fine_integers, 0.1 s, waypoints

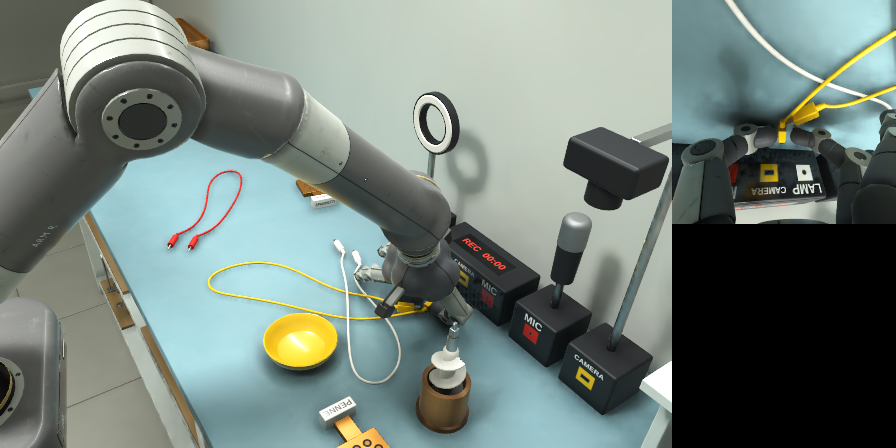R 715 72 10, 31 27 -91, -45 89 11, 15, tips 0 -20 158, 30 122 159, 0 18 160, -30 120 161. Base. Camera 317 -576 689, 28 77 -57, 94 -34 0
71467,7159,1047,-6015,26832,2842,1482,0,-2026,15758,3034,12181,15898,0,1786,15977,-3034,12048,16070,0,0,0

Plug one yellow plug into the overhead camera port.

71511,7230,1003,-5965,26837,2799,1733,0,-2194,15847,3034,12424,15649,0,1918,16045,-3034,12459,15683,-17,0,-5
